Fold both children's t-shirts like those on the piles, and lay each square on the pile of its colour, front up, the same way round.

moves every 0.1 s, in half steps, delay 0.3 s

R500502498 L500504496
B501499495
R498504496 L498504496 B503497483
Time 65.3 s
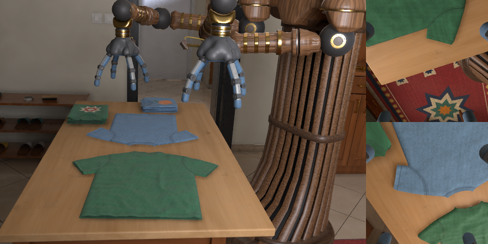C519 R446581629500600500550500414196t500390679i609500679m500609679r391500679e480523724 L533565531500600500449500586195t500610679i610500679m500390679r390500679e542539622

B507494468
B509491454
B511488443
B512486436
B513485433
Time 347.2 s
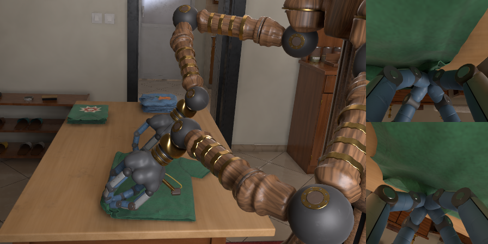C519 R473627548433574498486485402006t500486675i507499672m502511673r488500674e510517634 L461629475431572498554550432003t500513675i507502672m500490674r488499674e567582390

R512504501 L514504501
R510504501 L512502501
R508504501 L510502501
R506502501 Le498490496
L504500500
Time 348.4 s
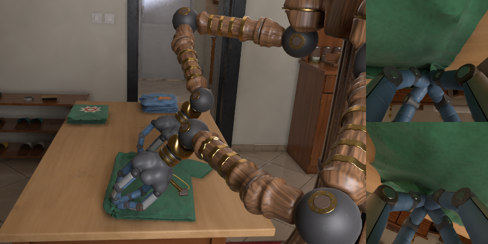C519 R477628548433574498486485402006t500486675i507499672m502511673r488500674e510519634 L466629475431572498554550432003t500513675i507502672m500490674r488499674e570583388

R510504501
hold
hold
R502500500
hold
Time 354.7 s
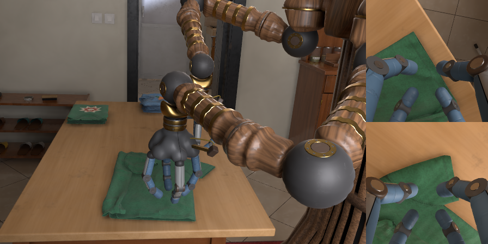C519 R522618550500600500498500400047t500467679i533500679m500533679r467500679e517499641 L502617469500600500523500403046t500533679i533500679m500467679r467500679e560558383

R518510498500488500500 L520508506500536498500
R516512499500490500500 L516508505500536500500
R514512501500490500500 L516510505500536500500
R512512501500490500500 L514512505500536500500
R512512499500490500500 L514514505500536500500e494486501
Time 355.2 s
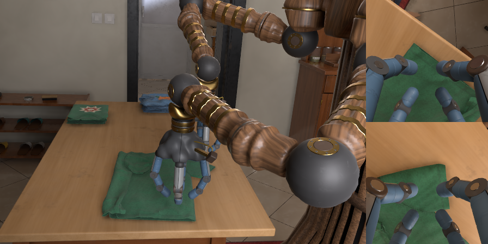C519 R527619549500600500509500400047t500467679i533500679m500533679r467500679e516502641 L507618471500600500488500401046t500533679i533500679m500467679r467500679e561557382

R512514499500488500500 L512514505500536500500
R510516501500488500500 L510514505500536500500
R508516501500490500500 L508516505500534500500
R508514501500492500500 L508516505500532500500
R506514501500492500500 L508516503500530500500
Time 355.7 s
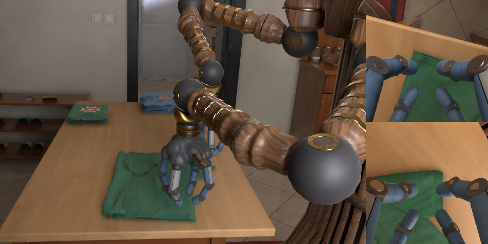C519 R530623549500600500519500402047t500467679i533500679m500533679r467500679e515504639 L511622472500600500454500411046t500533679i533500679m500467679r467500679e561555381

R504516500500492500500 L506516503500524500500
R504516500 L504514502500514502500
R504514502 L504516502
R504514502 L504516500500500500500
R502514500 L504514500
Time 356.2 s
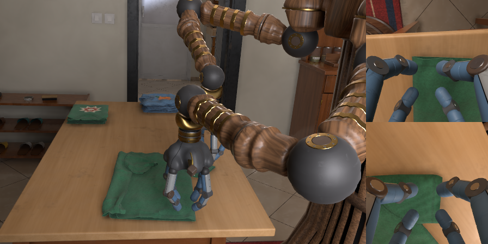C519 R531627549500600500527500404047t500467679i533500679m500533679r467500679e513507638 L512626473500600500432500427046t500533679i533500679m500467679r467500679e561555381

R502512500 L502512502
R502510500e499492494 L502512502
Re500492498
hold
R502502502
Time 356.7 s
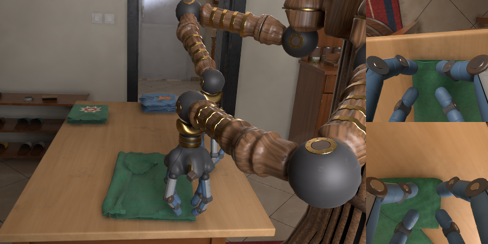C519 R531630549500600500527500404047t500467679i533500679m500533679r467500679e513510638 L512630473500600500431500427046t500533679i533500679m500467679r467500679e562557382

hold
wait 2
R504504502t500499500r499500500 L502504500t500501500i501500500m500499500r499500500
R504508504 L502508500
R503510506 L500510500
R503510506 L500510500
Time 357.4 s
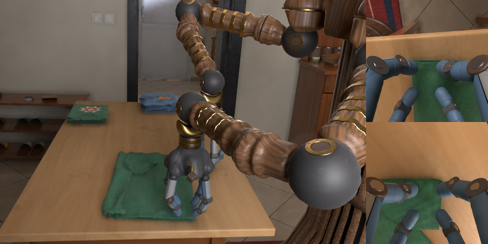C519 R531630549500600500527500404047t500467679i533500679m500533679r467500679e513510638 L512630473500600500431500427046t500533679i533500679m500467679r467500679e562557382

R504510504 L502510500
R504508504 L502508500
hold
hold
hold
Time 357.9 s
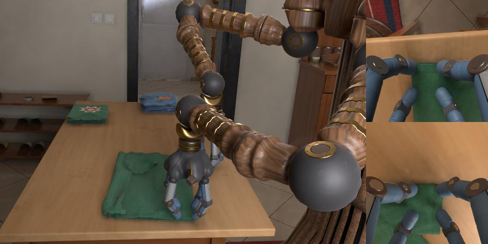C519 R532632550500600500527500404048t500466679i533500679m500533679r466500679e513512639 L512632473500600500431500427048t500534679i534500679m500466679r466500679e562559382

R504504500 L502502502
L502504502
R502506500
R500506502 L502502500
R502506502 L502504500
R502506500 L502506500
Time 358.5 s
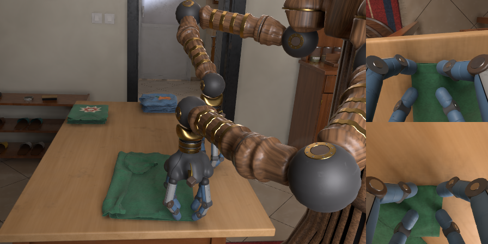C519 R532633551500600500527500404048t500466679i533500679m500533679r466500679e513512639 L512633473500600500431500427048t500534679i534500679m500466679r466500679e562559382

R502506500m500501500 L500506500
L500506500
Rt500502499i498500499m500499499r501500499 L502508502t500498499i497500499m500503499r503500499
R500504500t500506498i492500497m500493498r507500498 Lt500493497i489500496m500511496r510500496
R498506500t500512495i483500493m500484493r516500493 L500506502t500487494i480500491m500520491r520500491
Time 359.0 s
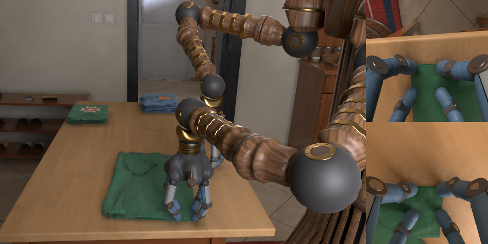C519 R532634551500600500527500404047t500466679i533500679m500533679r466500679e513513639 L512634473500600500431500427048t500534679i534500679m500466679r466500679e562559382

R498504500t500517492i475500487m500475488r525500488 L498506502t500481491i472500485m500528485r528500485
R498504500t500518490i474500485m500474485r526500485 L500504504t500484492i477500487m500523487r523500487
Rt500513493i483500490m500482490r518500490 L502502504t500489495i486500492r514500492
R500504500t500507497i488502494m502488494r509500496 L500502504i490500495m499511495r510499495
R498506500 L500504502t500492497i489500495
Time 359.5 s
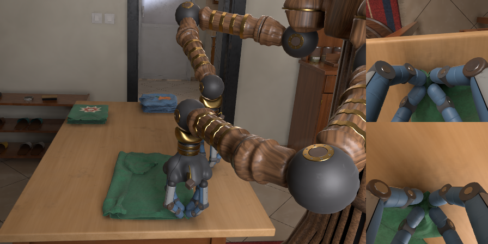C519 R531634550500600500527500404013t500481672i513500670m500514670r486500670e512514639 L511635473500600500431500427009t500517671i511500668m501488669r489500668e562560382

R498506500t500506498i487503493m502488493r509501495 L500506502i488500494m499512494r509499495
R498506500t500507497i486503492m502486492r511501494 L500508502t500491496i487500493m500513493r510498495
R498506500 L500508504t500490495i486500492m500514492r511498494
R498506500t500507496i485502491m502485491r512502493 L500506504
R498508500t500508496 L498506504t500489494i485500491m500515491r512499493
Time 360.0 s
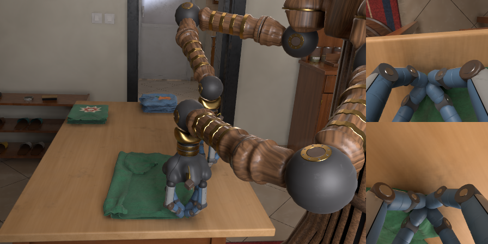C519 R530635550500600500527500404004t500487671i511497670m497511670r490499669e512514638 L511635474500600500431500427006t500515672i511500670m500489670r491502668e561560383

R498506500m502484490r513502492
R498506500i484502490 L498506504t500489494m500516490r513499492
R496508500r513501492 Li484501490
Rt500508496i483502490 Lt500488493
R496506500 L498506504m499517489
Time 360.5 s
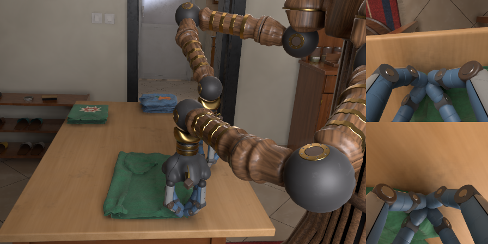C519 R530636550500600500527500404004t500488671i511498671m498511671r491499669e512515638 L511635474500600500431500427006t500515673i511499671m500489671r492501670e560560384

R496506500m502483489r514501491 Lr513499491
R496508500t500509495i482502489m502482489 L498508504
R496508500 Li483501489
R496506500r515501491 L500506504
Rt500510494 Lm500517489
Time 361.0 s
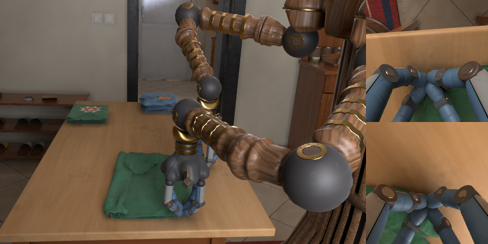C519 R529636550500600500527500404004t500488672i511498672m498511672r491499670e512514638 L510635475500600500431500427005t500514673i511499671m500489671r492502670e560560384

R498508500i481502488m502481488
Rr515501490 L500506502
Lt500488493
Rm502481487r516501490
hold
Lr514498491
Rr516501489
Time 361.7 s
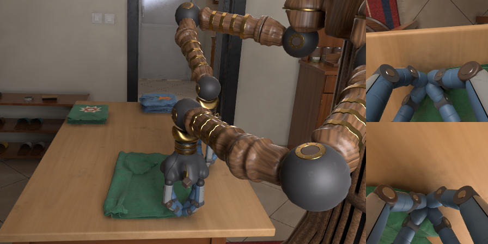C519 R528635549500600500527500404003t500488673i511498672m498511673r491499671e512514638 L510635475500600500431500427005t500514674i511499671m500489672r493502670e559560385

Lt500488493
R500504502 L500506502500500498500
R500498502500500496500 L500504502500500496500
R498492500501500494500t500511493 L500502502501500494500t500487493i482501489
R498486500499500494500i480502487 L500500502501500494500m500518488
R496482502499500494500m502480487 L500498502501500494500t500487492r514499490
R494480501501500494500 L500496502501500492500t500487492i481501488m500519488r515499490
R492480501501500492500 L496496500501500492500
R490480499501500490500e505478507 L496494500501500492500
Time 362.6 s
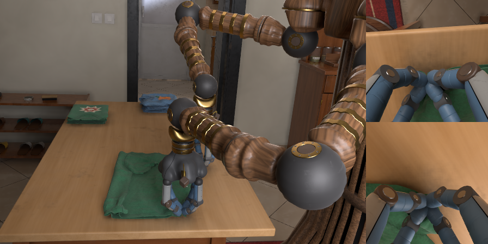C519 R528633549504600500527499404003t500488673i511498673m498511673r491499671e513513639 L509635475504600500431502427005t500514674i510499672m500489672r493501671e558560385

R488478499499500490500e507478507 L496494500501500492500t500486491i481501487m500519487r515498489
R484476501499500492500 L494494501501500490500r516498489
R480476500501500490500 L492492501499500490500
R476478500501500490500 L492492499499500490500
R474480500501500490500 L490494499501500490500
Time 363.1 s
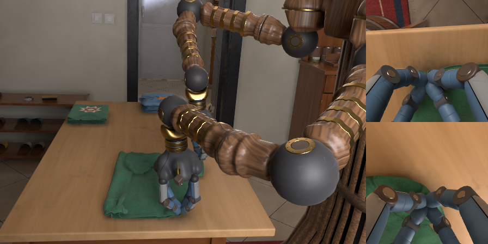C519 R525627549512599500527497404003t500488673i511498673m498511673r491499671e514508640 L508633475511599500432508427005t500514675i510499673m500489673r493502671e555559387

R472478499499500490500 L488492501501500490500m500520487
R468480501499500488500e500498500 L488492501499500490500
R464482501501500488500 L488494501499500490500
R460484500501500490500 L486494501501500488500t500485491i480501487
R460484498501500490500 L484494499501500488500
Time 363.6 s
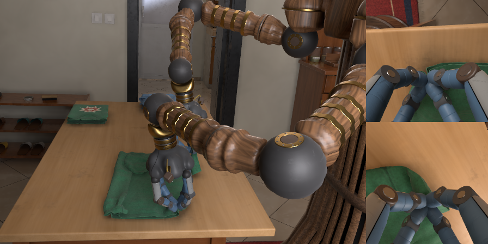C519 R518620549521598500526495404003t500488673i511498673m498511673r491499671e515507642 L506630475522598501433515428005t500514675i510499673m500490673r493502671e551558390

R458486498501500488500 L484494501499500490500
R458490500499500488500e489512483 L486496501499500490500i480501486
R456494500499500490500 L486496501499500488500e474484522
R456496500501500490500 L484496501501500488500e472476522
R458498500501500490500 L484498501501500490500e474476522
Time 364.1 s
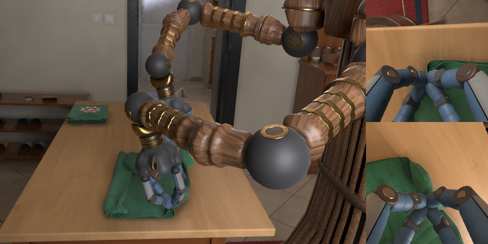C519 R507615549532595501526492404003t500488673i511498673m498511673r491499671e514510640 L501628475532595501435523427005t500514675i510499673m500490673r493502671e546557395

R458502498501500490500 L484498499499500490500e474476524
R460506498501500490500 L486498501499500490500e474478526
R462508499501498488500 L486500501501500490500t500485490e478488524
R464510501501500490500 L488502499501500488500m500521486e480492524
R468514499501500490500 L490502501501500488500e478488526
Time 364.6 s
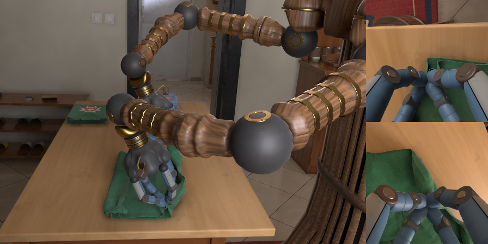C519 R495613548543590501524489404003t500488673i511498673m498511673r491499671e511514635 L497627475543590501438530427004t500514675i510499673m500490673r493502671e540552400

R470516501501500490500 L490502501499500490500e478482526
R472518499501500490500 L490504501499500490500e477484528
R476518500501500492500 L492506499501500490500e480486526
R480518500501500492500 L494504499501500492500e480488526
R484520501501500492500 L494504499499500492500e482486526
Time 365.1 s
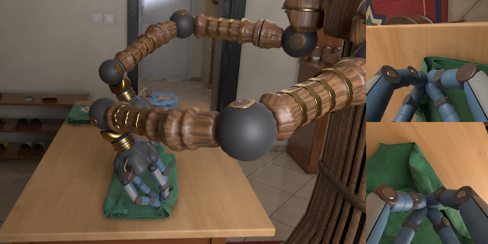C519 R485616548553585501523487404003t500488673i511498673m498511673r491499671e507522626 L494627475552585501442537428004t500514675i510499673m500490673r493502671e534549406

R486522499501500492500 L496506502499500492500e479484528
R490522499499500492500 L496506502501500492500e484490525
R492520499501500494500 L496506500501500492500
R494520501501500494500 L498506500501500494500
R498520502501500494500 L500506500501500494500
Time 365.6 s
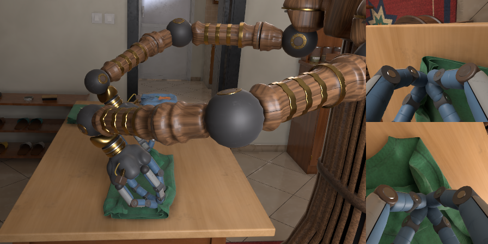C519 R479620548560580502522486404003t500488673i511498673m498511673r491499671e504530619 L492628475559580502445542428004t500514675i510499673m500490673r493502671e529545412

R500518500501500494500 L502506500499500494500
R500516500500500496500 L502506500499500494500e488498523
R500512500500500498500 L502504500500500496500e488488517
L502502500
hold
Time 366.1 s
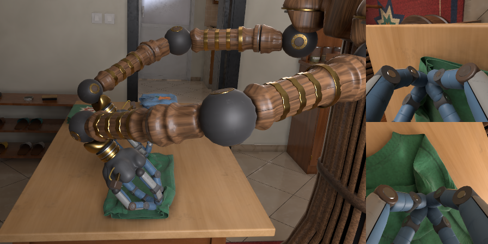C519 R477626548566575501521484404003t500488673i510498673m498511673r491499671e503537613 L491629475565576502449546428004t500514675i510499673m500490673r493502671e527547417

hold
hold
R502502502
hold
hold
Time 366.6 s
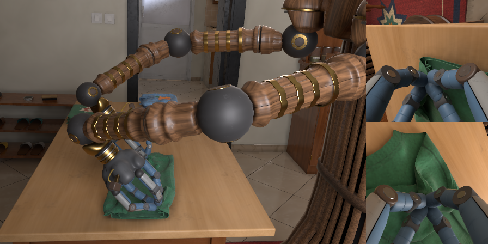C519 R477627548566575502521484404003t500488673i510498673m498511673r491499671e503538612 L491630475567574502450547428004t500514675i510499673m500490673r493502671e526546418

hold
R498500500 L500500500
R494500499 L496500500
R492502499 L494500499
R492502501 L494502499
R490502501 L494502501
R488502501 L494500501
